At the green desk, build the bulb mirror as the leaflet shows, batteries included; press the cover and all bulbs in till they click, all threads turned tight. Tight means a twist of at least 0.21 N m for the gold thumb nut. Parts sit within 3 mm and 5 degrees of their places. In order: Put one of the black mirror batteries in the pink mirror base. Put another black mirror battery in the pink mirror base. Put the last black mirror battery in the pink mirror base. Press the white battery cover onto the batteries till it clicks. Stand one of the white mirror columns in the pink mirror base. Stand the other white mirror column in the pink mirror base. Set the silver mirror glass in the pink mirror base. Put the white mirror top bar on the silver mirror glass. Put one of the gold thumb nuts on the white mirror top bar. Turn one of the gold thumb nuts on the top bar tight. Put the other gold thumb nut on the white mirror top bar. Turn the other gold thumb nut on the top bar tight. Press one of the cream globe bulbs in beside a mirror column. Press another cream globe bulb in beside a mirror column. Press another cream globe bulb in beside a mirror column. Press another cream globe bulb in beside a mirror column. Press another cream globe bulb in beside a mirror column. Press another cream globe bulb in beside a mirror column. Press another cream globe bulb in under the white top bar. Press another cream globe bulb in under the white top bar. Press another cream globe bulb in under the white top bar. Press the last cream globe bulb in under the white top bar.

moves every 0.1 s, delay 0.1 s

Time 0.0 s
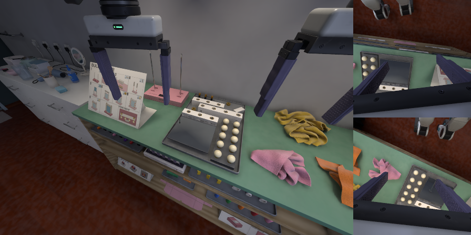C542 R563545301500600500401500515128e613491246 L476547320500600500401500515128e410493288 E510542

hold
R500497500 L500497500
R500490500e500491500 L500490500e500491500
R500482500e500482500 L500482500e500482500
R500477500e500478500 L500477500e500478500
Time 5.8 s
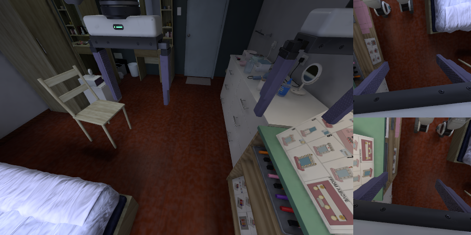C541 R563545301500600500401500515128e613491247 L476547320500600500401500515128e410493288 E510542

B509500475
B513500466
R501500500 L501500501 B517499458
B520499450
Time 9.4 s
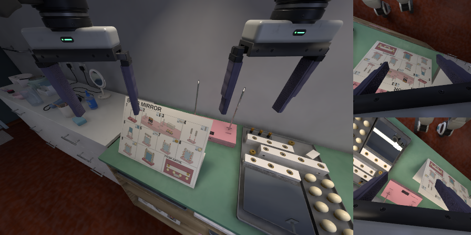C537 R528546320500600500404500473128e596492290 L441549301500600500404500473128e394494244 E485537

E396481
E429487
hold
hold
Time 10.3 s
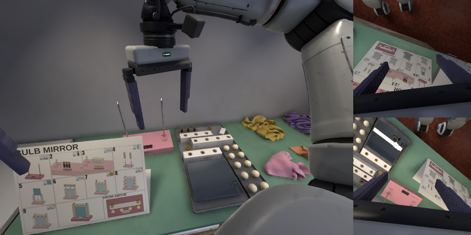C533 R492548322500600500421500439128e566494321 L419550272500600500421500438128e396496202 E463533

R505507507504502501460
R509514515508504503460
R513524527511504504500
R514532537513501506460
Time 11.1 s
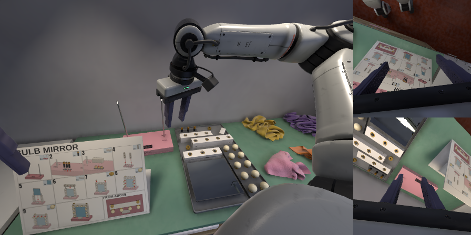C533 R499570347484595525421503439029e584509324 L419550272500600500421500438128e396496202 E463533

R502538540507493508500e522536504
R502538540507494508500e520538503
R502539541507494508500e517533500
R502539540507494508500
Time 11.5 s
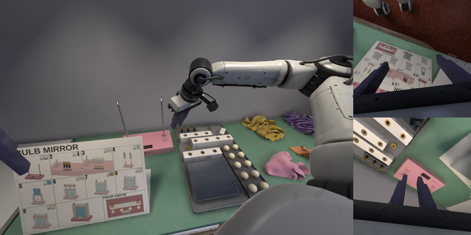C533 R499587365471590532427501431026e592524325 L419550272500600500421500438128e396496202 E463533

R502539539507495509500
R503539539507497509500
R505539539507498509500
R507538539507499509500
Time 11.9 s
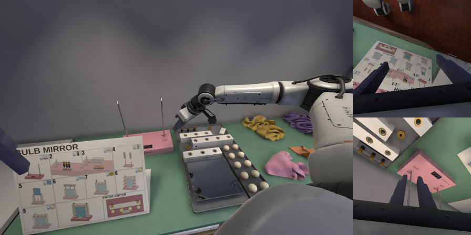C533 R501606384456581539432498427026e596533325 L419550272500600500421500438128e396496202 E463533

R510537540508501509500e502519501
R513535541510503509500e500520502
R519531543510506508500
R522524543510507508500
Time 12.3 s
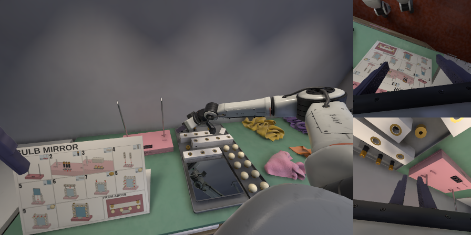C533 R506619399450571550429499430026e596540325 L419550272500600500421500438128e396496202 E463533

R521515536509507507500
R518507526507505504500
R511502515504503502500
hold
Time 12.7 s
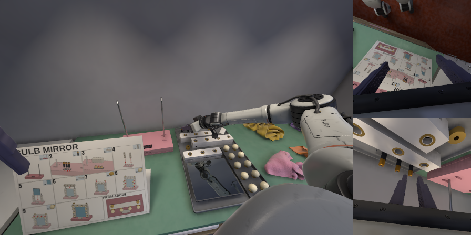C533 R513623410449562560424500435026e595545325 L419550272500600500421500438128e396496202 E463533

hold
hold
R496505505500501500500
R492510509
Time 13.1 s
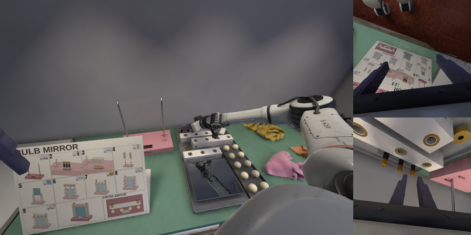C533 R513624411449561560424500435026e594546326 L419550272500600500421500438128e396496202 E463533

R490511511
R491510511
R492510510
R493508508
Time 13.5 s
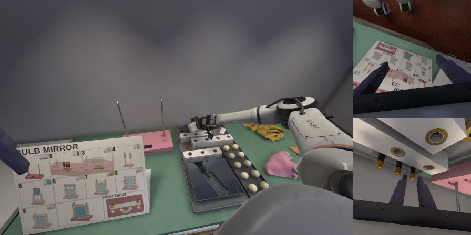C533 R508629416449561560424500435026e588548330 L419550272500600500421500438128e396496202 E463533

R496505505
hold
hold
R500500500499500500474
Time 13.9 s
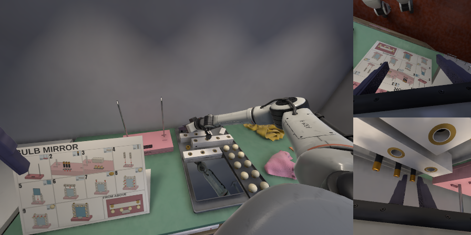C533 R508630417449561560424500436026e586549331 L419550272500600500421500438128e396496202 E463533

R500500500
hold
hold
hold
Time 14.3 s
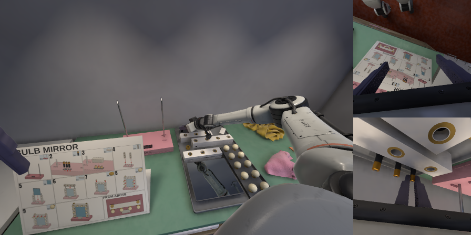C533 R508630417449562560424500436013e585548331 L419550272500600500421500438128e396496202 E463533

hold
R500488500
R498476499501499501500
R492474492501496504500
R486477484502491508500
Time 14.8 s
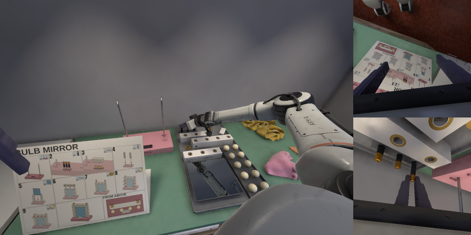C533 R506622416446560559425498434013e588543330 L419550272500600500421500438128e396496202 E463533

R482478476504488511500
R480478468505486511500
R478477462506485510500
R475476458506484509500
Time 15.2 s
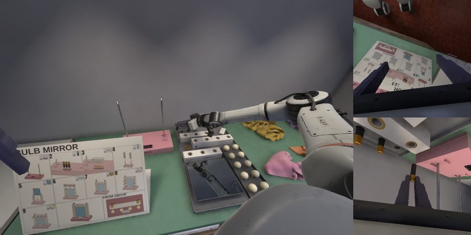C533 R498612403427546550441493420013e595543326 L419550272500600500421500438128e396496202 E463533

R472480455506483506500
R468484455506482503500
R462493461505483498500
R457502468503484493500
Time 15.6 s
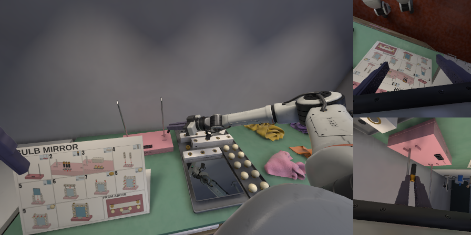C533 R484606384415540534463499407013e595541325 L419550272500600500421500438128e396496202 E463533

R453512478500485489500
R452518486498488486500
R451520490497491486500
R453519491497494488500
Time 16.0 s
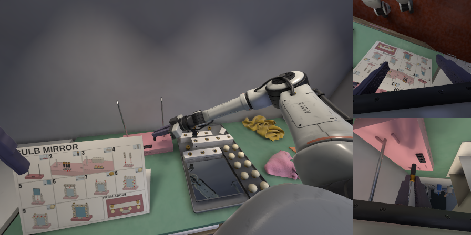C533 R464612376418555517481502402013e570529335 L419550272500600500421500438128e396496202 E463533

R462515491497496493500
R473510492498498496500
R486504495499499499500
hold
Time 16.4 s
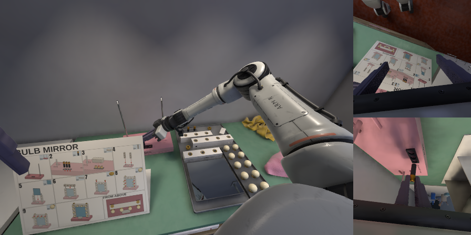C533 R451617373422562511486500401013e554527337 L419550272500600500421500438128e396496202 E463533

hold
hold
R501506500
R502511501500499499500
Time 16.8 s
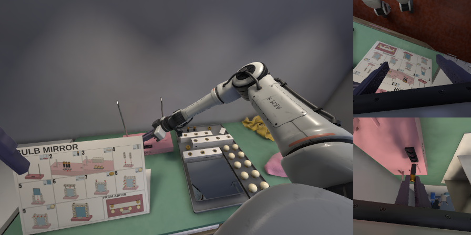C533 R451618373422562511486500401013e554528337 L419550272500600500421500438128e396496202 E463533

R501512501
R500510500500500500500
hold
hold
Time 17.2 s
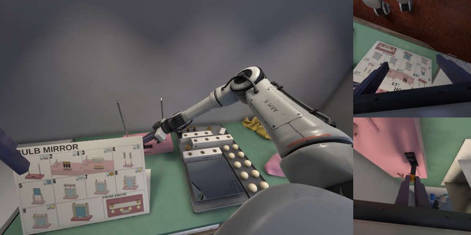C533 R451620373422561511486500401013e554531338 L419550272500600500421500438128e396496202 E463533

R501507500
hold
R502502500
R501508500
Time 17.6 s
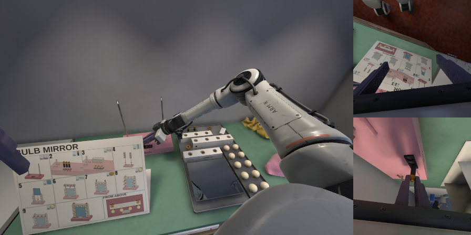C533 R451622373422561511486500401013e553532338 L419550272500600500421500438128e396496202 E463533

R501516500
R501517500
R501513500
R501507500
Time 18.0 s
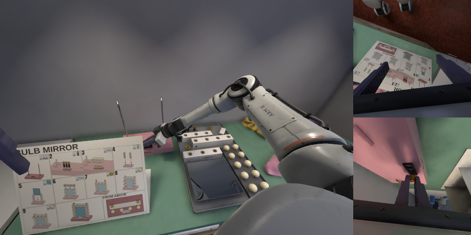C533 R451628373422561511486500401013e553537338 L419550272500600500421500438128e396496202 E463533

hold
hold
R501502500500500499510
hold
hold
